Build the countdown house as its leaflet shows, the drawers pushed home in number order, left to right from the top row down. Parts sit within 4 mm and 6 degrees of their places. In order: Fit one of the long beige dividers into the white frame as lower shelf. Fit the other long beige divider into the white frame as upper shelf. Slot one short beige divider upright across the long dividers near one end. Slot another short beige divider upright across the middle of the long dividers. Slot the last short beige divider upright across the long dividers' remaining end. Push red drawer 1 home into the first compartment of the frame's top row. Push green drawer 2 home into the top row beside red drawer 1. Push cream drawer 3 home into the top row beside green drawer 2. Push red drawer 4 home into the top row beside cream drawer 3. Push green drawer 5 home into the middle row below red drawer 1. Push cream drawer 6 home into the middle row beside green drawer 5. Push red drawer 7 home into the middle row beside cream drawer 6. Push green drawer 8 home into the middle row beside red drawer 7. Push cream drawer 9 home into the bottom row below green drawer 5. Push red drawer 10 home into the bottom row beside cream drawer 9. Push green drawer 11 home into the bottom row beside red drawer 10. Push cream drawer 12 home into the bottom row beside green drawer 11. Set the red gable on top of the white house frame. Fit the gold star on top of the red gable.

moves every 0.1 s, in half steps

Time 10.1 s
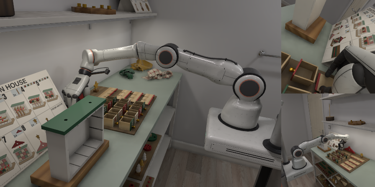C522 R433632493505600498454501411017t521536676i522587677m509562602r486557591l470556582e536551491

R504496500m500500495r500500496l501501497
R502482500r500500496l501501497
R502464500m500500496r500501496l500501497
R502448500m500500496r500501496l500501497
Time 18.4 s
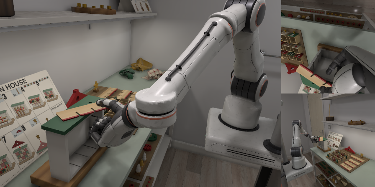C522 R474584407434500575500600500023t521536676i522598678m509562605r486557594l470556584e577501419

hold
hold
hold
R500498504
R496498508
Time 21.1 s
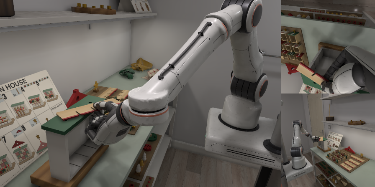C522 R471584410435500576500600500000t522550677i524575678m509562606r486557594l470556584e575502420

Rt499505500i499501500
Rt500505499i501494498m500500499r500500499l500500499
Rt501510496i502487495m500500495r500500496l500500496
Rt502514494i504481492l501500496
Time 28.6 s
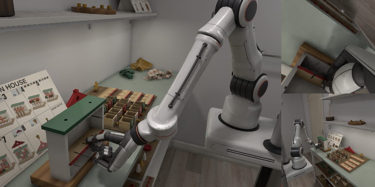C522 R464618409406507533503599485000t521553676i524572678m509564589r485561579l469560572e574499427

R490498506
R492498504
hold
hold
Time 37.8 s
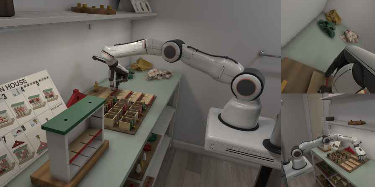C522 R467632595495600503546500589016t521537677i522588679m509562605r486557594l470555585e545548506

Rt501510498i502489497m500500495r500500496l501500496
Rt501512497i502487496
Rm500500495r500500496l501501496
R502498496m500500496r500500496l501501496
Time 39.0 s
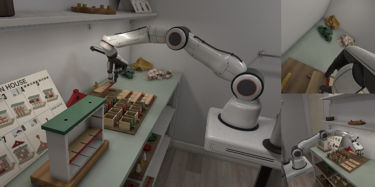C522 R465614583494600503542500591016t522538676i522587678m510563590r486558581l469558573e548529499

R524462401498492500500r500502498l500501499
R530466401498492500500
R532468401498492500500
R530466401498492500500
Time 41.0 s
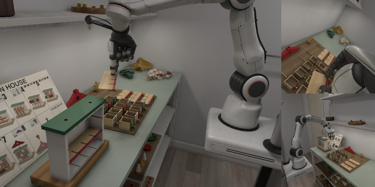C522 R476567479492600501511499599016t522538676i522587678m510564589r486560579l469559572e584486456

R470494395498490500500
R472498393498490500500
R472498399498490500500
R474502401498490502500
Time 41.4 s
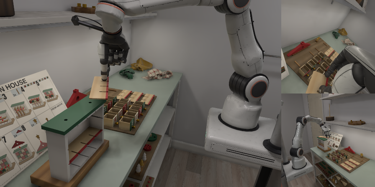C522 R470567456492600501504499600016t522538676i522587678m510564589r486560579l469559572e577490449

R474508405498492502500
R481518425498492500500
R486526445496492500500
R493530472496494502500
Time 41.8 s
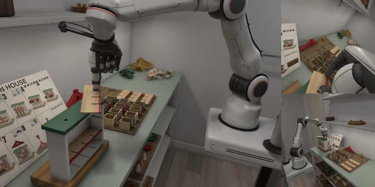C522 R465571438492600501498499600016t522538676i522587678m510564589r486560579l469559572e572495442

R498526490
R502518500
R502510502
hold
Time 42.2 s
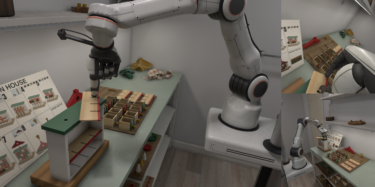C522 R464575437491600500497500600016t522538676i522587678m510564589r486560579l469559572e571495441

hold
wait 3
R504498504
hold
hold
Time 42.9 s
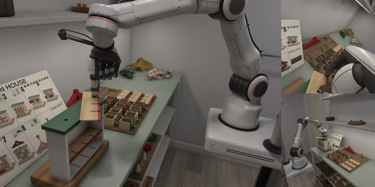C522 R464576437491600500496500600016t522538676i522587678m510564589r486560579l469559572e571495442

hold
R504500502500500498500
R504504500500500494500
R504508500502500494500
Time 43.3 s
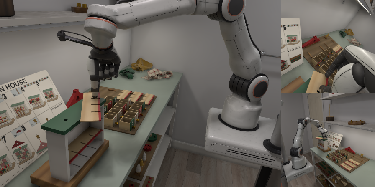C522 R465576437493600500496500600016t522538676i522587678m510564589r486560579l469559572e570496441

R502508500502500496500
R502504502500500498500
R504502502
R504500502
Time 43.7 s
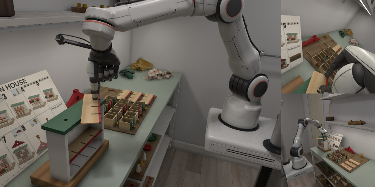C522 R465578437496600500497499600016t522538676i522587678m510564589r486560579l469559572e569497441

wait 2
Rt500511498i501489497m500500501r500501501l500500501
Rt500506499i501498499m499499507r500499505l501500504
Rt499500500i500506500m499498514r500497512l501497509
Rt500498500i500509500m499500510r500499508l501497507
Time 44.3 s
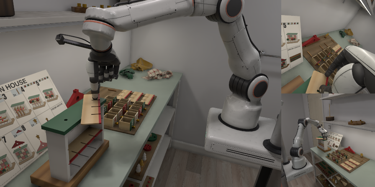C522 R465578437495600500497499600015t521539676i522591678m509561599r486558588l469557578e569497441

Ri499509500m500500505r500499504
Rt500497500i499505500m500500503r500500503l500500502
Rt500499500m500500503l500500502
Rm500500503l500500502
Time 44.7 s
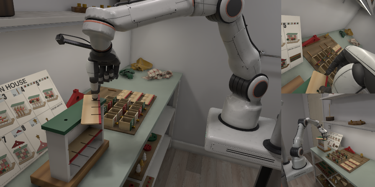C522 R465578437495600500497499600022t521536676i522598678m509562603r486558591l469557581e569497441

R502494502m500500503r500499502l501500502
R502488502i500499500m500500502
R504480500502494498500l501499502
R504474500504484494500
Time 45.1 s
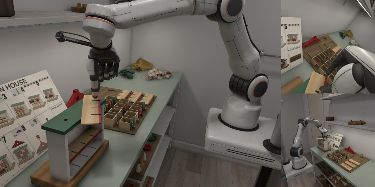C522 R465575437497600501493499600022t521536676i522598678m509562605r486557593l470556584e569496441

R506472494507466486500
R510476488515442477500
R515482481521426471500
R519490475525422465500
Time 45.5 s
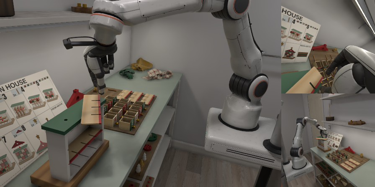C522 R467571435512598516449493586022t521536676i522598678m509562605r486557593l470555584e574494440

R523494473529424465500
R527500469531422465500
R531502469533424465500
R531504467535426463500
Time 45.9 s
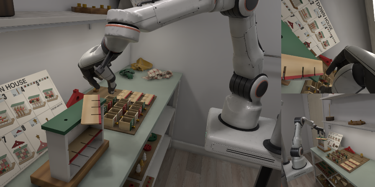C522 R473571429520585549409498542022t521536676i522598678m509562605r486557593l470555584e579491439

R533508467537428462500
R535510469537430464500
R535512471539430464500
R535514471541430464500
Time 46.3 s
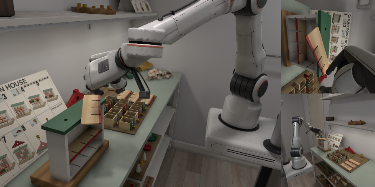C522 R479572424505560580403521491022t521536676i522598678m509562605r486557593l470555584e585489437

R535516471543432464500
R533516475545434464500
R531520477547434464500
R529522479547434466500
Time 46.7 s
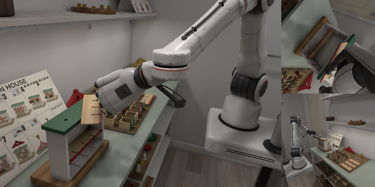C522 R484575418473531591426554459022t521536676i522598678m509562605r486557593l470555584e591487436

R525522479549436466500
R521524481553436466500
R513526485553436468500
R506526490553438470500
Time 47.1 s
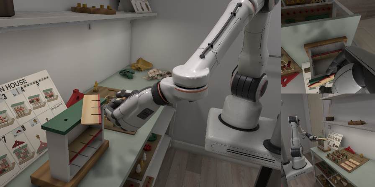C522 R485579413435508576465585461022t521536676i522598678m509562605r486557593l470555584e595486437

R498526492555438470500
R490524492557438470500
R482518501551446474500
R476512507543456480500
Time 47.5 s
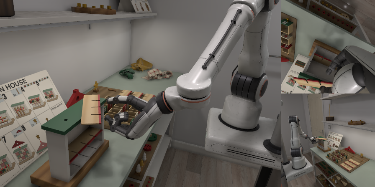C522 R481583410409500542496600492022t521536676i522598678m509562605r486557593l470555584e596485438

R476506509529470487500
R480500509
R488498506502498498500
hold
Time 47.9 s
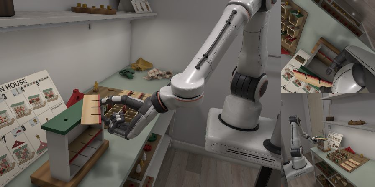C522 R477584411406500533500600501022t521536676i522598678m509562605r486557593l470555584e595485439

hold
R502498502
hold
R498498504
R494498506
R490500506498498502500
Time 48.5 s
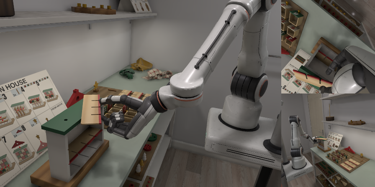C522 R476584411406500533500600500022t521536676i522598678m509562605r486557593l470555584e594485439

R484500509
R484500511498500500500
R486498509498500500500
R492498506
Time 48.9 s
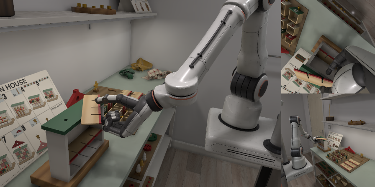C522 R472584413406500533499600499022t521536676i522598678m509562605r486557593l470555584e593486439

hold
hold
hold
Rt500505500i500494500
hold
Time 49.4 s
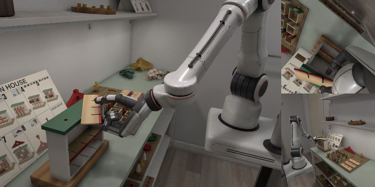C522 R472584413405500533499600499019t522538676i522595678m509562605r486557593l470555584e593486439

Ri500494500
Rt500504500i500494500
Ri500494500
Rt499504500i500493500
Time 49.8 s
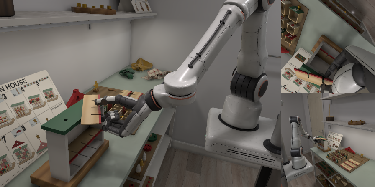C522 R472584413405500533499600499011t522542677i522588679m509562605r486557593l470555584e593486439

Rt500504500i501493500
Rt500504500i501493500
Rt500504500i501493500
Rt500504500i501493499
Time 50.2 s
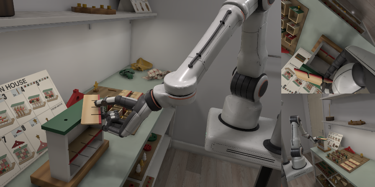C522 R472584413405500533499600499001t521548677i523579679m509562605r486557593l470555584e593486439

Rt500504500i501493499
Rt500504500i500495500
Rt500504500
Rt500505500i499500500
